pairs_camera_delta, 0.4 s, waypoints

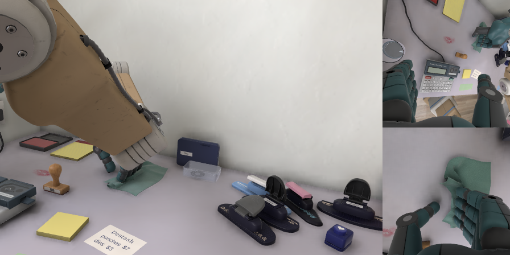R -211 112 941, -1 96 27, 93 11 -36, 39, tips 0 -30 180, 43 34 184, 14 34 184, -14 34 184, -43 34 184. L -540 -68 748, 36 88 31, 93 -34 -12, 156, tips 0 97 180, 43 -93 183, 14 -93 183, -14 -93 183, -43 -93 183. Camera 426, 7 -95 -29

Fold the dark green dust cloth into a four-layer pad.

R: position x=+10 y=+5 z=-3 rotation rx=+0.1 ry=-0.3 rz=+0.6 grip=+40 thumb thumb_x=+0 thumb_y=-29 thumb_z=-1 index index_x=+0 index_y=+12 index_z=-1 middle middle_x=+0 middle_y=+12 middle_z=-1 ring ring_x=+0 ring_y=+12 ring_z=-1 little little_x=+0 little_y=+12 little_z=-1 | L: position x=+0 y=+0 z=+0
